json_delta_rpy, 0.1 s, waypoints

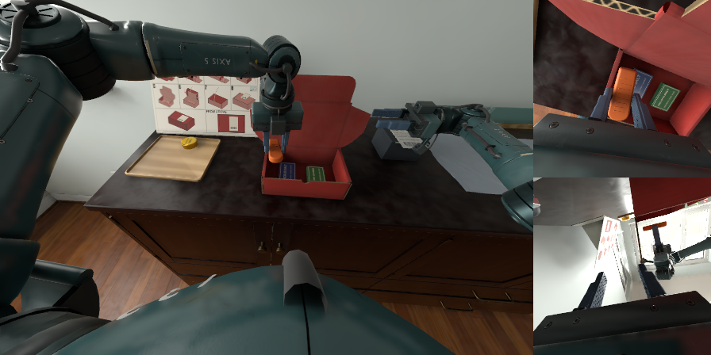R 623 -233 155, 7 100 -7, -100 7 0, 55. L 500 48 111, 10 2 -100, 19 -98 0, 34. Base. Head 9 46. Camera 109 12 400, 69 10 -72, 15 -99 0

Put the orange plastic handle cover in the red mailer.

{"right": {"position": {"x": 0.0, "y": -0.1, "z": -0.1}, "rotation": {"roll": -0.1, "pitch": -0.1, "yaw": -0.1}}, "left": {"position": {"x": 3.7, "y": -26.6, "z": -9.9}, "rotation": {"roll": 0.0, "pitch": 0.0, "yaw": -5.9}, "grip": 0.29}, "base": {"forward": -0.1, "left": -0.1, "turn_left": 0.0}, "head": {"pan": 0.2, "tilt": -0.1}}
